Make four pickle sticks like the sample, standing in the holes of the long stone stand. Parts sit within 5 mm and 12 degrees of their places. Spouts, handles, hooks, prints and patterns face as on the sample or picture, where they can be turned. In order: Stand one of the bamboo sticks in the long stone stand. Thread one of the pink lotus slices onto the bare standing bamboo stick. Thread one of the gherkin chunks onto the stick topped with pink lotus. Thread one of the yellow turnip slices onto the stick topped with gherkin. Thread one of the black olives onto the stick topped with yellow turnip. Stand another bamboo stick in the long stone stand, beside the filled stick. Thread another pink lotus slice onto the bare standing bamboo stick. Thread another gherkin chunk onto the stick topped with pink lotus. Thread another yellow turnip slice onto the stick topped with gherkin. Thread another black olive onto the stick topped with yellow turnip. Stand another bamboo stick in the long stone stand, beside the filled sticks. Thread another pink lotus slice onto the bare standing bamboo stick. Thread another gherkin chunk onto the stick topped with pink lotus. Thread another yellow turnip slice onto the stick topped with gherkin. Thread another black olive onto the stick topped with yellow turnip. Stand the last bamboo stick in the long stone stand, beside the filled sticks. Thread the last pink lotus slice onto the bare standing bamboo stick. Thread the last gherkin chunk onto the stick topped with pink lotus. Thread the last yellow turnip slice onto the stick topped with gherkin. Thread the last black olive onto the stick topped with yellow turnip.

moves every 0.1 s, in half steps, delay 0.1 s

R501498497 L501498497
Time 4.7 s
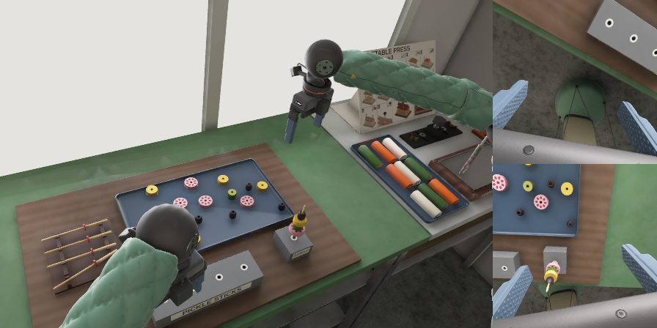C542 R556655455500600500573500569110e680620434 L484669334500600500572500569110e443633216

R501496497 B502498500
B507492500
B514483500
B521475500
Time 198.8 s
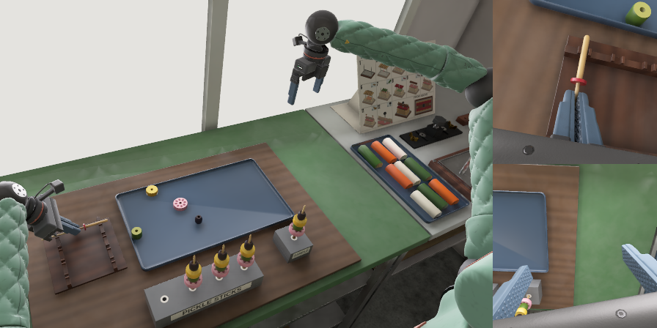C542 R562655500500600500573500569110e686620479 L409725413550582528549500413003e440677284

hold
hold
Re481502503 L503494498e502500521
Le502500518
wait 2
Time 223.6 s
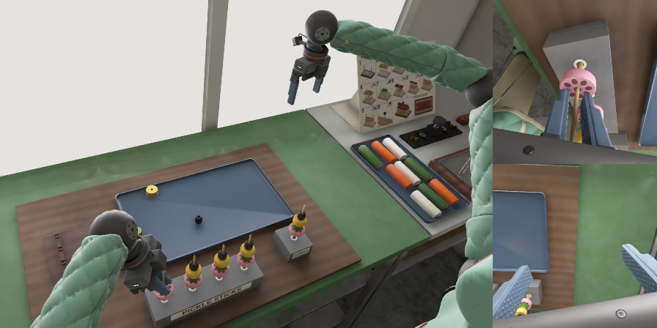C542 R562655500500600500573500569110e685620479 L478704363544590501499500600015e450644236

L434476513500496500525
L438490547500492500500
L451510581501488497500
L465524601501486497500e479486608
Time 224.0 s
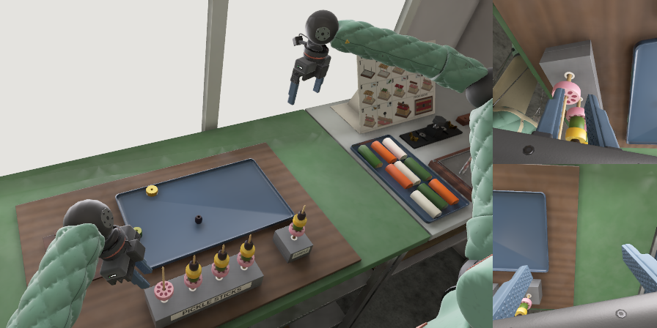C542 R562655500500600500573500569110e685620479 L464701370545589503495500600040e448642244

L470528605501486497500e482486613
L472526606501484497500e485492614
L471528607501484497500e485506614
L471526604502484496500e489512612
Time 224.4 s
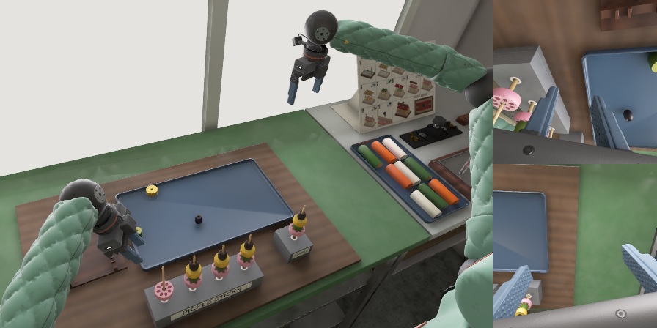C542 R562655500500600500573500569110e685620479 L457707391547588507484500599040e446640264

L473528603502484496500e492514609
L477532588502486499500e495518595
L482536570502488499500e496522583
L489534541
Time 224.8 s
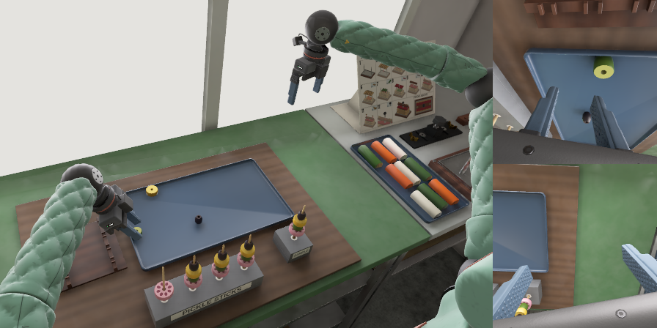C542 R562655500500600500573500569110e686620479 L452712409548587512476501597040e445642278

L495530518
L499518506
L500512500500498500500
hold
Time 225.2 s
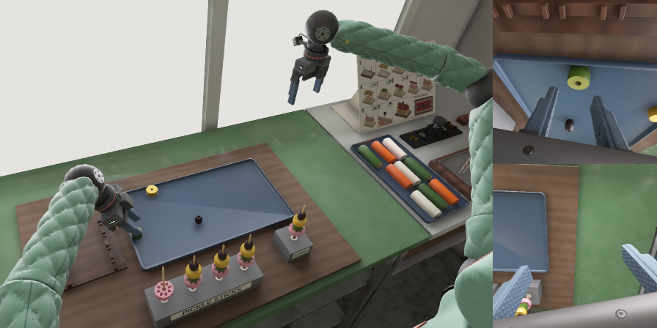C542 R562655500500600500573500569110e686620479 L451719415548587514473500596040e444645284

L501500497
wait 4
L501496497
hold
hold
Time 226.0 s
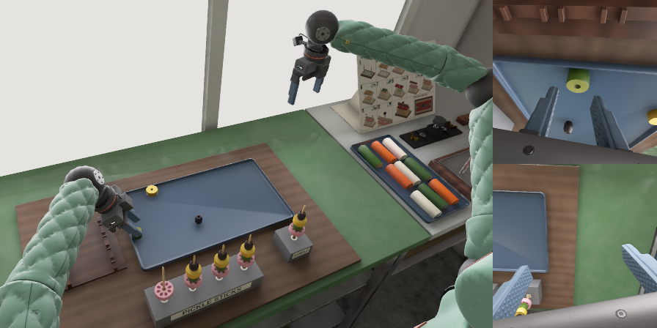C542 R562655500500600500573500569110e686620479 L450719415548587514472500596040e444645284

hold
L501512497500500500497
L501524497
L501532497
L502526499
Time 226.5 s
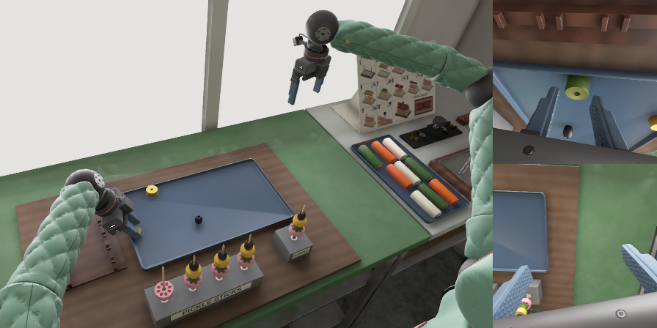C542 R562655500500600500573500569110e686620479 L450724415548587514472500596037e444647285

L503516498501500502497
hold
L501496497500500500497
hold
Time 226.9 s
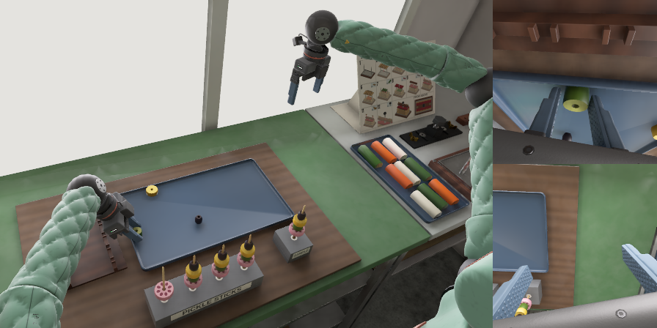C542 R562655500500600500573500569110e686620479 L451726415548587514472500596031e444648285

L502498499500500500497
L502498499
L501498497500500500497
L501496497
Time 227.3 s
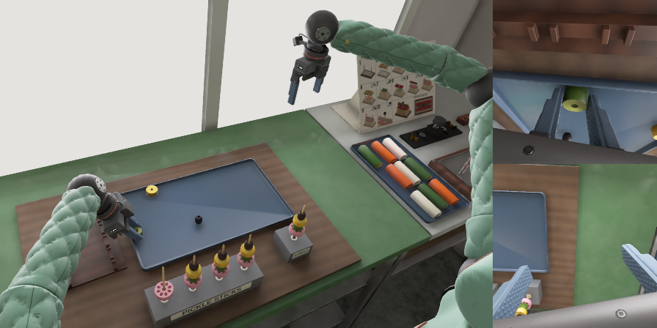C542 R562655500500600500573500569110e686620479 L450726415548587514472500596027e444648285

hold
L502494499500500500497
L502492499e502498518
L502480499
L501466497
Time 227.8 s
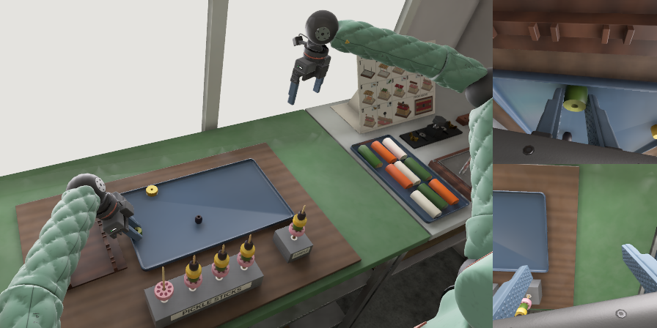C542 R562655500500600500573500569110e686620479 L450726415548587514472500596026e444648285

L501446494
L503428491e506480501
L508414476500502500500e507472488
L514408457500504500500e507470471
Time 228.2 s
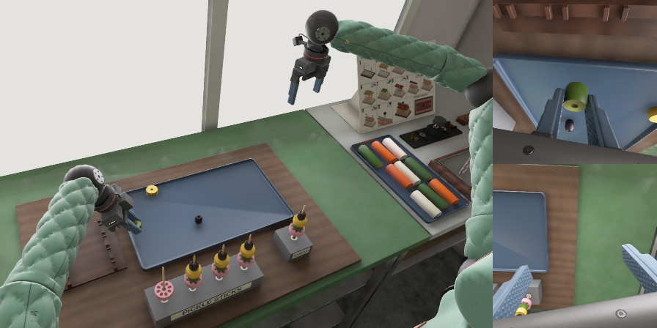C542 R562655500500600500573500569110e686620479 L451714414548587514472500596026e445642281

L520418433500506500500e505478451
L524432418500508500500e505486436
L526440410500508500500e506492431
L527442407500508500500e507498428
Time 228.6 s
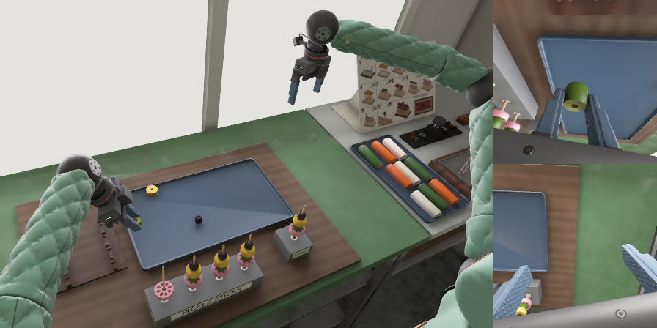C542 R562655500500600500573500569110e686620479 L454700403548587512476500597026e446638270

L527442407500508500500e509498428
L528444409499508498500e510498433
L527444407499508498500e512502432
L527446412499508498500e512506436
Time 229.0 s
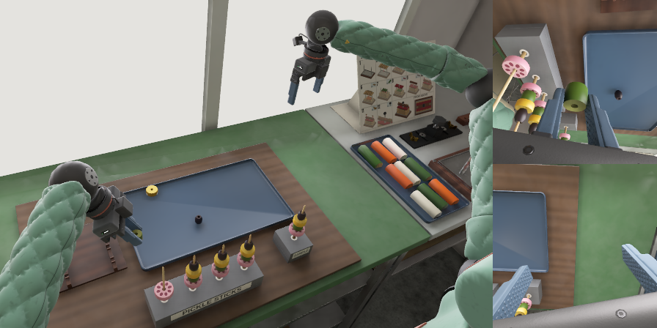C542 R562655500500600500573500569110e686620479 L459689384548587510481500598026e449636252

L526450420499508498500e512508446
L521456431500508500500e510506454
L515466447
L513476462
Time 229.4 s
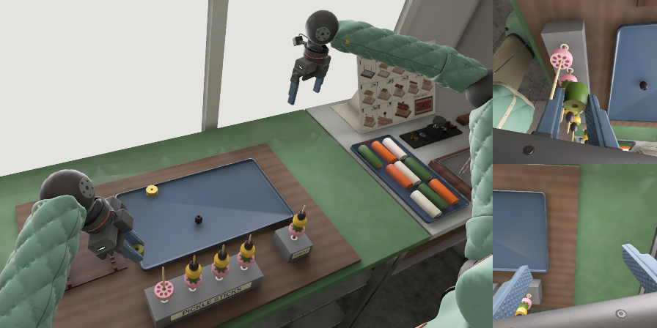C542 R562655500500600500573500569110e685620479 L464679368549587508486499599026e452638237

L510484476499502498500
L507488488
L504492495
hold
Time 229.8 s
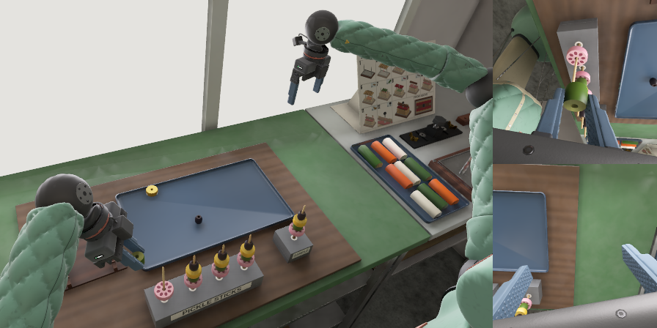C542 R562655500500600500573500569110e685620479 L465676362550586507487500599026e453639232

L503496498
hold
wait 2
L503498501
L504498502
